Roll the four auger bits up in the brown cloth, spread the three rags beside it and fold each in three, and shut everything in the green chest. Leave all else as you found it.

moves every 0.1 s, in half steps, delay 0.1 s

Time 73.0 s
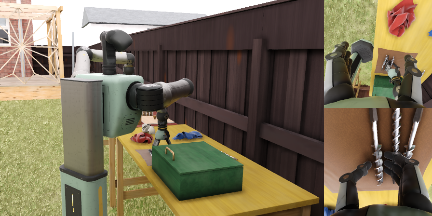C511 R507659708500600500405500468029t500475645i523523646m500522647r477522646e536550650 L451590754500600500592500538126t500576645i523426647m500426647r477426647e386509718

R501468496
R503458497
R505454497
R510444499
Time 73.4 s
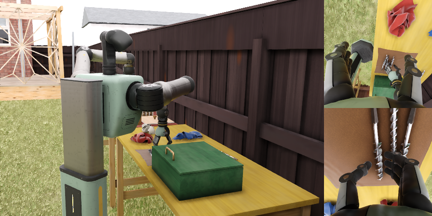C511 R508651708500600500405500468029t500475645i523523646m500522647r477522646e538545648 L451590754500600500592500538126t500576645i523426647m500426647r477426647e386509718

R516438498
R521428501
R525424500
R525424500
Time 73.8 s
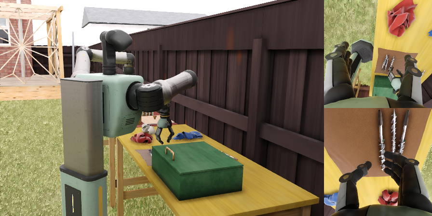C511 R512637708500600500405500468029t500475645i523523646m500522647r477522646e540536645 L451590754500600500592500538126t500576645i523426647m500426647r477426647e386509718

R522428498
R514454496e496468493
R503482497e494486500
R499498498
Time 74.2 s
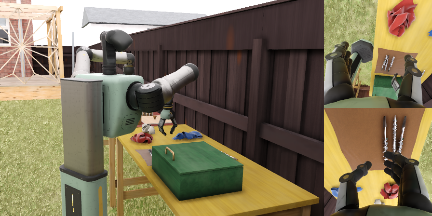C511 R515627708500600500405500468029t500475645i523523646m500522647r477522646e541529643 L451590754500600500592500538126t500576645i523426647m500426647r477426647e386509718

hold
hold
hold
R501498496
R502498493 B501501501
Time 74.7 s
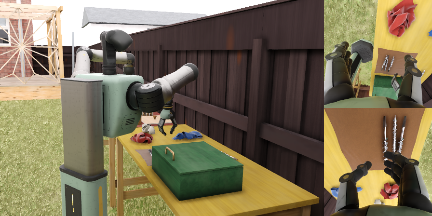C511 R515627709500600500405500468029t500475645i523523646m500522647r477522646e541530643 L451590754500600500592500538126t500576645i523426647m500426647r477426647e386509718

R506498490 B501502501
R507498488 B502503502
R507498486 B503504503
R508498483 B504505504
